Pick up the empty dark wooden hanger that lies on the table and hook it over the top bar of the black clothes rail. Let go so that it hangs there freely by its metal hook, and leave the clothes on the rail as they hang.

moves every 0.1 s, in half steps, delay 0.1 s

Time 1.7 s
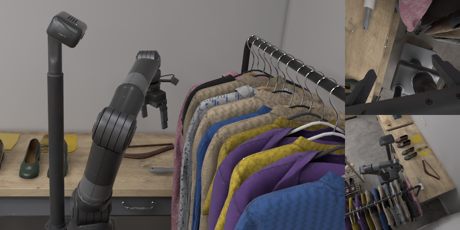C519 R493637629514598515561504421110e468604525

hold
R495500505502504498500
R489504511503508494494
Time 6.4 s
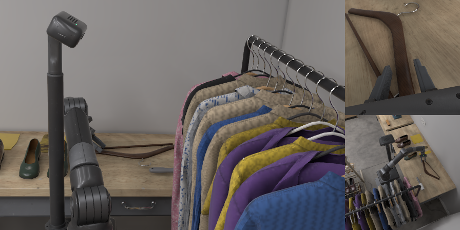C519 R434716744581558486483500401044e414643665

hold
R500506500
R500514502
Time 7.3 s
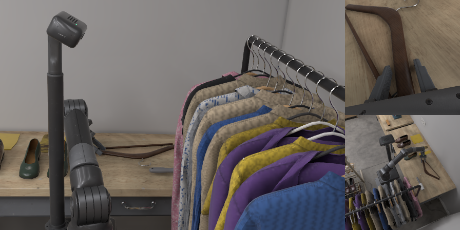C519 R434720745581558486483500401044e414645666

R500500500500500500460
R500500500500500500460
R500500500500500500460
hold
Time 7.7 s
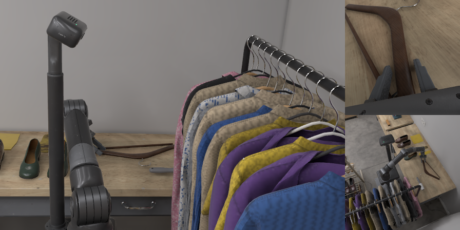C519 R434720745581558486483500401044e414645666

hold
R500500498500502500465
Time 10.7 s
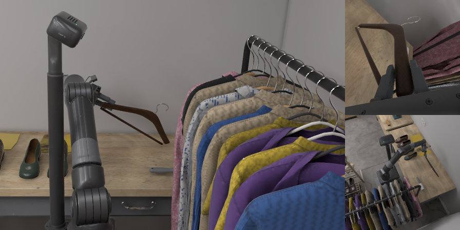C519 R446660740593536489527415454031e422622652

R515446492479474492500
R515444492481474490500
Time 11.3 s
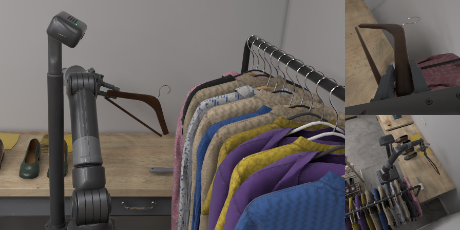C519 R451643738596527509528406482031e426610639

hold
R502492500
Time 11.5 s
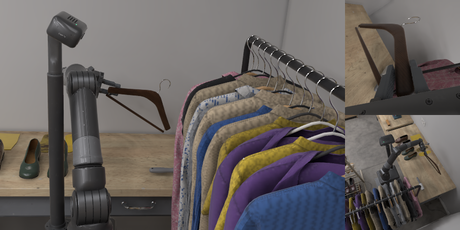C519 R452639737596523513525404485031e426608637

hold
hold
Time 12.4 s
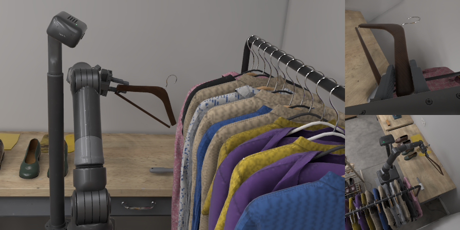C519 R461637739596522519524404487031e432604632

R612466509503482492500
R611464505505482491500
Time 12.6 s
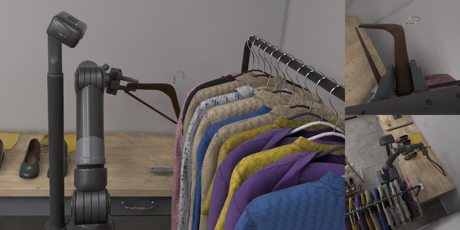C519 R474633740595519526523404487031e436601629

R611462501505480491500
R610458497503478494500
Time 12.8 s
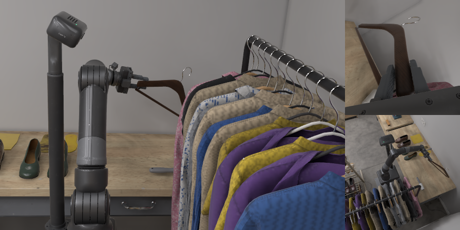C519 R485630741593516533522403487031e440599625

R606454492503478494500
R605452486503478494500
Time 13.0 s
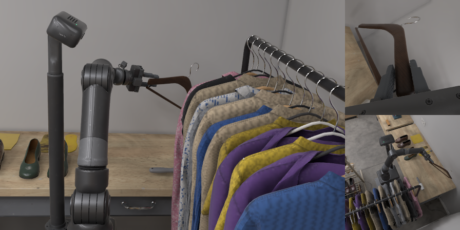C519 R496626741591514540521403488031e443597620

R602450476503476492500
R595444469501474492500
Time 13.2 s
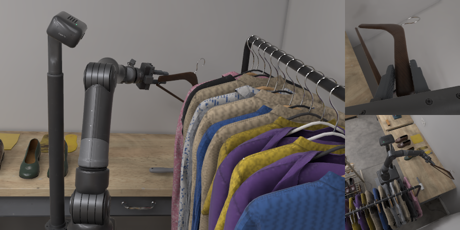C519 R507622740588512547520403488031e447595615

R584436458501472494500
R575432449500472496500
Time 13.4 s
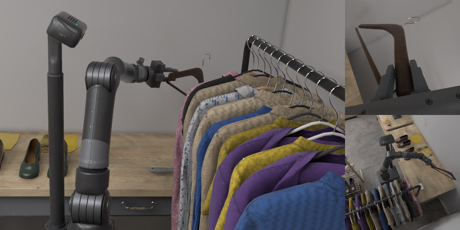C519 R514618738584510553519402489031e449592608

R559426439502470496500
R544424432501470494500
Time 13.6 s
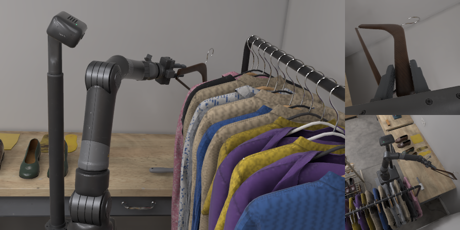C519 R524610732577509563518402492031e450590601

R525418423503472494500
R511418418503474494500
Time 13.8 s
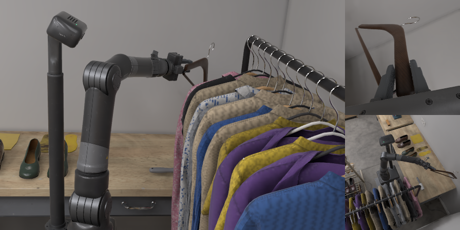C519 R529602726570508571517402494031e450589592

R496418414505474493500
R488422413505476493500
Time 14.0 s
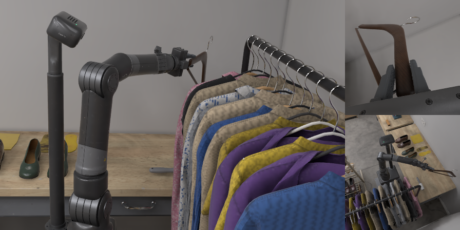C519 R530595718563506578516401495031e448588583

R479424410505478493500
R471428411505480493500
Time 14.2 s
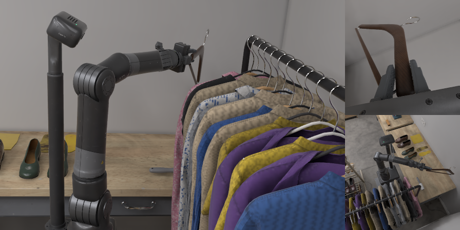C519 R530589711557504582515401495031e446588574

R467434407507482493500
R463436404507484491500
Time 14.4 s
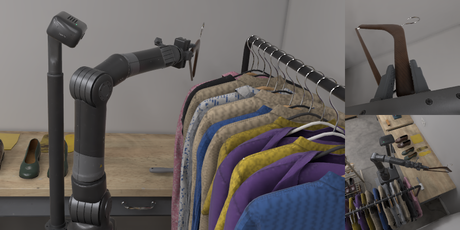C519 R528582702551502586513401495031e446589564

R462442400507486491500e473522410
R462446400507488491500e464524418
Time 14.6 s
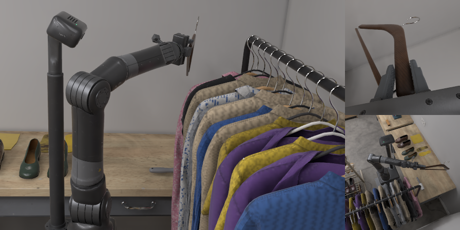C519 R523575690544499590511401494031e445590554

R464450398507490493500e464528420
R464454396507492493500e466532419
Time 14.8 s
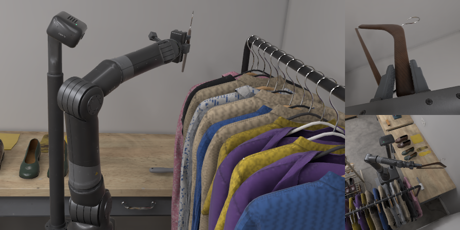C519 R520569680540496592508401493031e441593546

R465460393507496493500e461536424
R469462393507498493500e455538429
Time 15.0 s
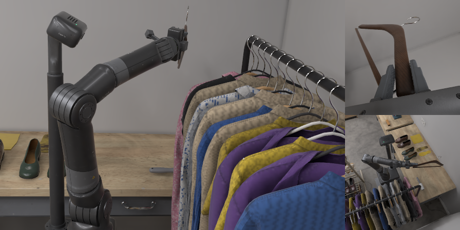C519 R517566672537495593507401491031e437596538

R471464393507502493500e448540438
R473466390507506495500e441540446
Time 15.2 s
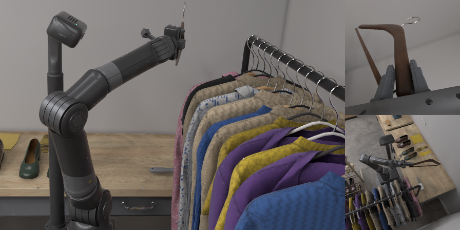C519 R513562659536491593504401489031e432599531

R473468388507508495500
R475470388507512495500
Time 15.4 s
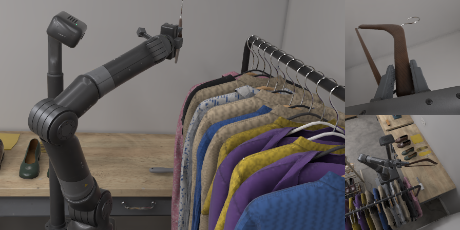C519 R511559650536489592502401488031e426603525

R473472388507514495500
R471472389508518497500e403540495
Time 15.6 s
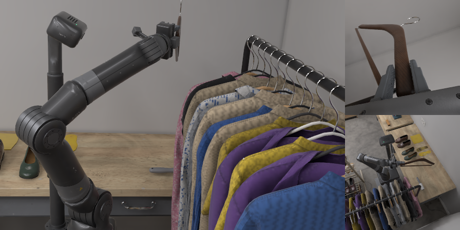C519 R507555636540486591499401485031e419608521

R471474387508522497500e398542508
R467474389508526497500e397542518
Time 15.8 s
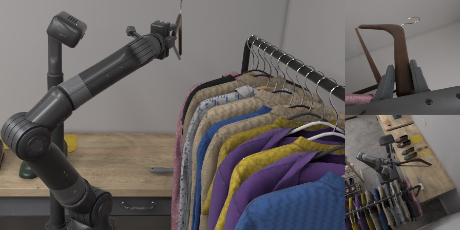C519 R505553625545484588497401483031e409612520

R465478387508530497500
R463480388508532497500
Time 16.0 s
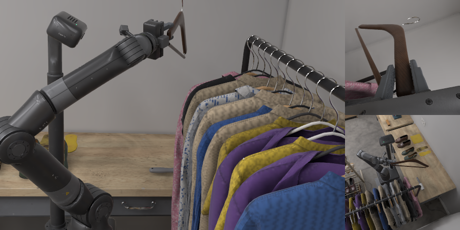C519 R502551617550482585495402482031e398616522

R459482390507536495500
R457484392507536495500
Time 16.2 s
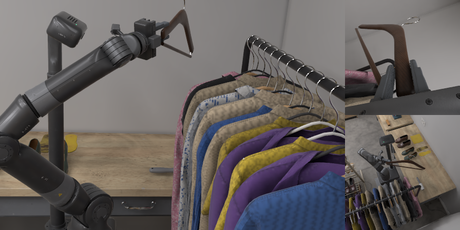C519 R498549605559480578493402481031e388621526

R456490396509538495500
R458494398509540495500
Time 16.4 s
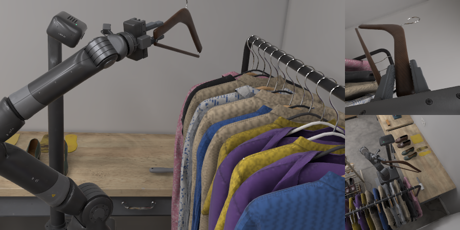C519 R493547592570477568488403480031e378625532

R459496404507540495500
R461500406505540495500e439528598
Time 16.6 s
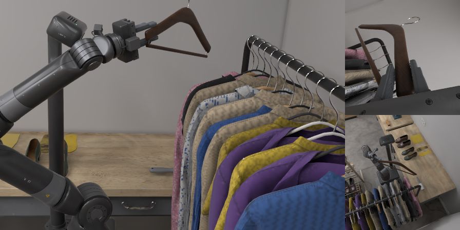C519 R489547581578474557483404479031e369630540

R463502408507540493500e449526599
R463506410507540493500e458526591
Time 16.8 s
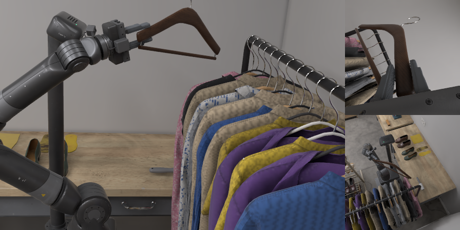C519 R485547572585473545480404480031e363633549

R467508409507538493500e468522584
R467510411505538493500e477518581
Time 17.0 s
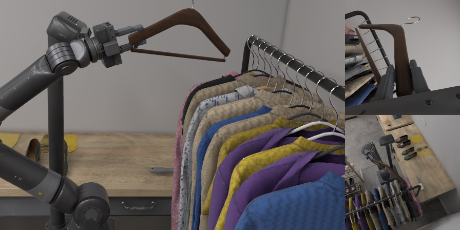C519 R482547565589470535476405481031e359635559

R471510411505540491500e486510586
R472510413505540491500e491508580
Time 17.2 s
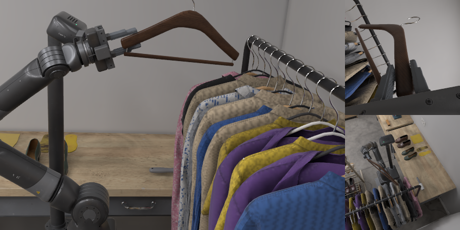C519 R478549554593468520471406483031e356637567

R478512414505540491500e495506563
R482512416505538489500e497506543
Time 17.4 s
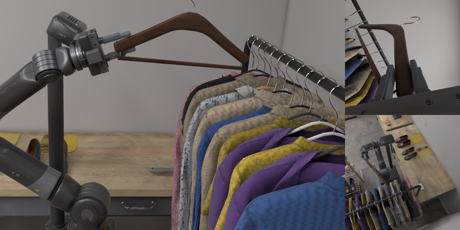C519 R475550547593465509467407486031e355638576

R487510423503536490500e500504530
R490510435503532490500
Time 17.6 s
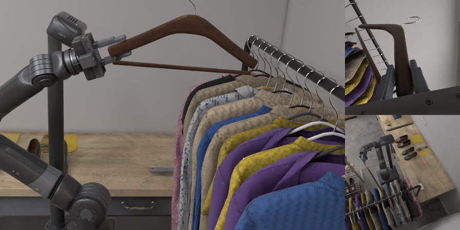C519 R473551536592462493461408490031e355639581

R494506452501524492500
R498506468501516494500
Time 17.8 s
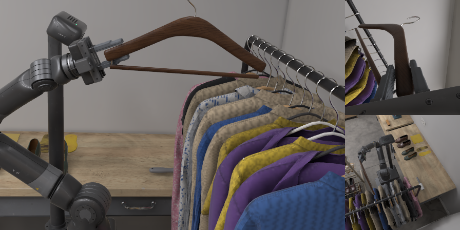C519 R471552529589459481458410494031e355639584

R498502484
R499500494
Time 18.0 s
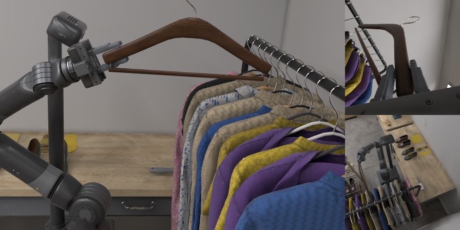C519 R471553526587458476456410497031e355639584

hold
hold
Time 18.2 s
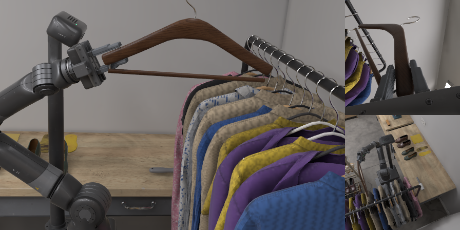C519 R471553525587458475455411497031e355639584

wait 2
R500496502
hold
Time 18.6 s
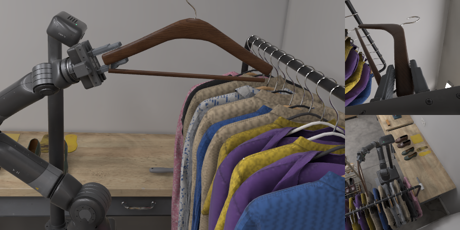C519 R471553525587458475456410497031e355639584

hold
hold
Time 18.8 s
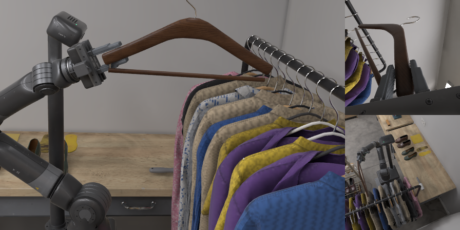C519 R471553525587458475456410497031e355639584

R514508502
R531518504
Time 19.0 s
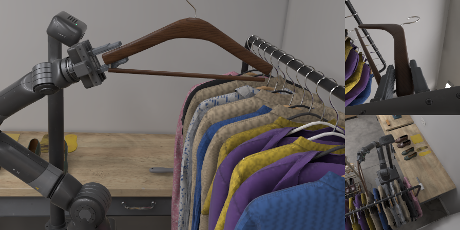C519 R471553525587458475456410497031e355639584

R553532508500498498500
R568540510
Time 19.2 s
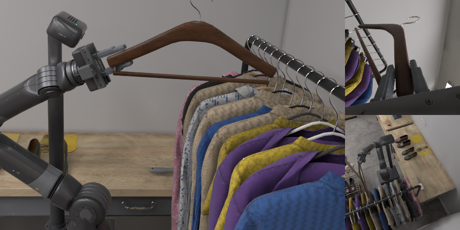C519 R475555526587457475455411497031e355639582

R582546513500498500500
R588542514500498502500
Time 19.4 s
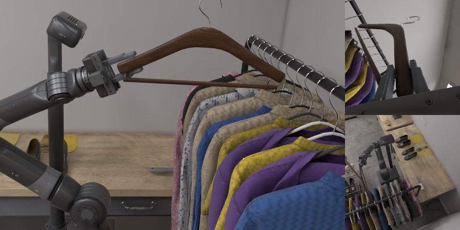C519 R483560527587457475455411497031e354639576

R592536513499498506500
R594532513499498508500
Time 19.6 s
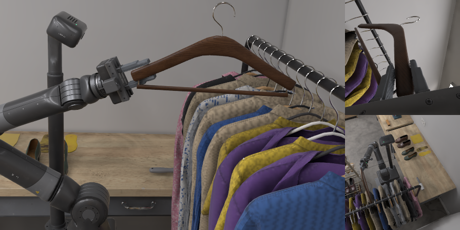C519 R492564528588458476456410496031e356638569

R594528511499498508500
R594524509499500508500
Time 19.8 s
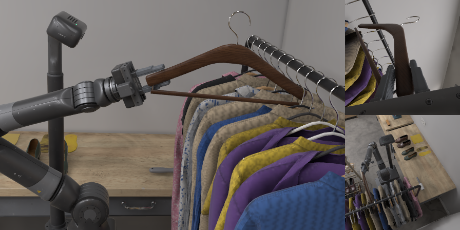C519 R501567529589461476460409497031e359633563

R590520510499500510500
R588520512497500512500
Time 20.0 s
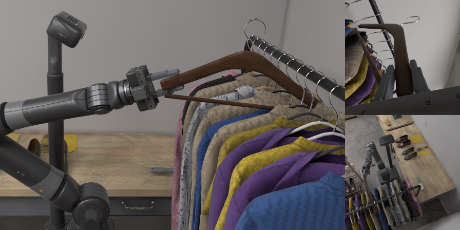C519 R511570530590464476463407497031e364628558

R580518509498500514500
R571518508498500514500
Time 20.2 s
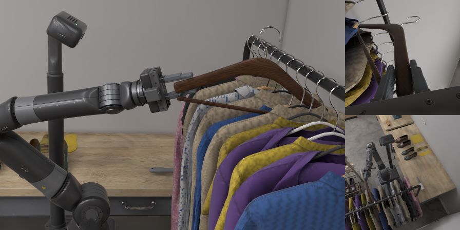C519 R519572531592469477468405498031e369622557

R555516506499500510500
R547516505
